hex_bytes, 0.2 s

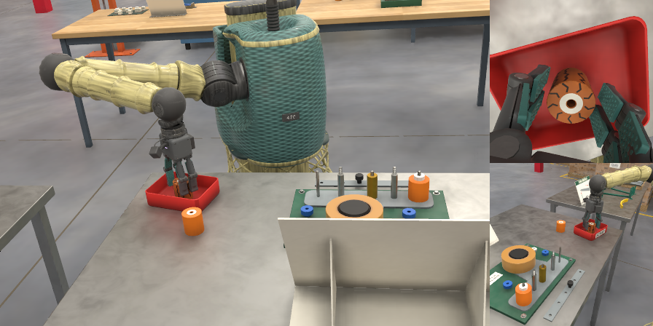R -244 715 1357, -1 100 1, -56 -1 83, 62. Camera 754, -4 44 90, 100 10 0

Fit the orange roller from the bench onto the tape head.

8067F1741800800800725
